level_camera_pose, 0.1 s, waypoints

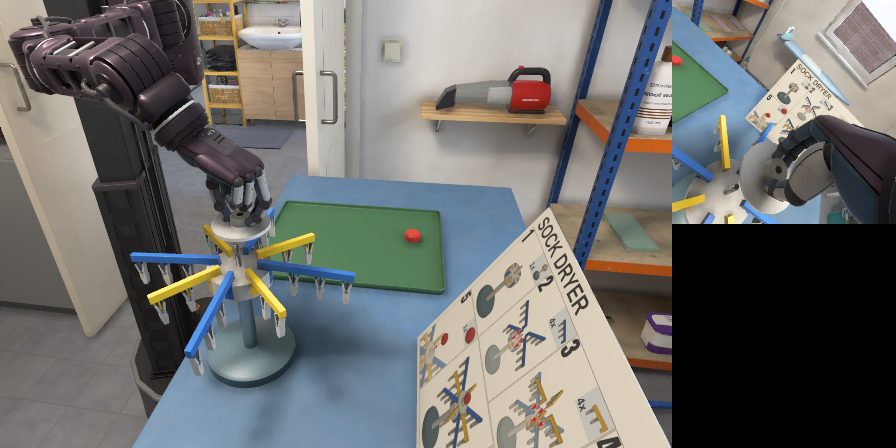R -121 283 496, 0 100 0, 99 0 -17, 19, tips 12 18 104, 20 50 105, 5 50 105, -9 36 47, -18 35 43. Base. Camera 556, -1 52 86, 100 1 0
R470571374500600500599500483019t500500500i500500500m500500500r500500500l500500500 B500500500

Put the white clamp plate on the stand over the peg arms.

R468573376500600499599500484005t501512498i498493498m499495498r500499500l501499501
